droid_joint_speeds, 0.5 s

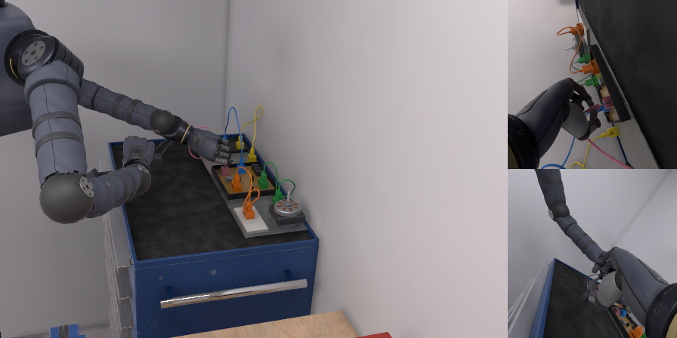R joints -47 54 -1 130 -23 22 54, 310 -162 124, 46 58 -67, 41 53 74, 8, tips 18 30 106, 18 64 108, 6 44 74, -10 40 66, -21 39 59. L joints 51 -3 -81 61 9 -17 -26, 604 -221 59, 85 -19 -49, 21 98 -3, 0, tips 19 -35 106, 19 -55 108, 6 -45 63, -10 -43 56, -22 -42 51. Torso joints 895. Base. Camera -523 -1375 841, 65 61 -45, 70 -71 6

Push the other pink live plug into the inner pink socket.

[0.00, 0.00, 0.00, 0.00, 0.00, 0.00, 0.00, 0.91, 0.000, 0.000, 0.000, 0.000, 0.000, 0.000, 0.000, 0.000, 0.000, 0.000, 0.000, 0.000, 0.000, 0.000, 0.000, -0.01, 0.00, 0.00, 0.00, -0.01, 0.00, 0.00, 0.99, 0.001, -0.009, -0.006, 0.003, 0.010, -0.008, 0.000, 0.000, 0.000, 0.000, 0.000, 0.000, 0.000, 0.000, 0.000, 0.000, 0.000, 0.000, 0.000]
